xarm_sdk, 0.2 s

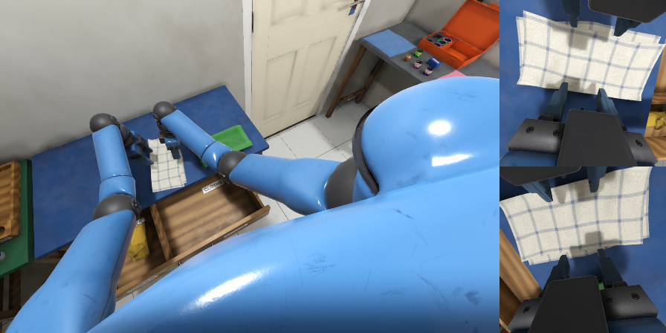R 640 25 839, 4 17 -98, 97 -23 0, 52. L 668 136 841, -4 -17 -98, -97 23 0, 52. Base. Camera 87 -32 1543, 41 -23 -88, -50 -87 0
right.set_servo_cartesian([640.5, 24.6, 838.8, -180.0, -10.0, 77.0])
right.set_gripper_position(475)
left.set_servo_cartesian([667.7, 135.5, 840.6, -179.7, -10.1, -103.2])
left.set_gripper_position(473)
base.move(0.0, 0.0, 0.0)

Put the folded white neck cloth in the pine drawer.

right.set_servo_cartesian([639.7, 27.0, 828.9, -180.0, -10.0, 77.0])
left.set_servo_cartesian([665.3, 137.0, 830.6, -179.7, -10.1, -103.1])
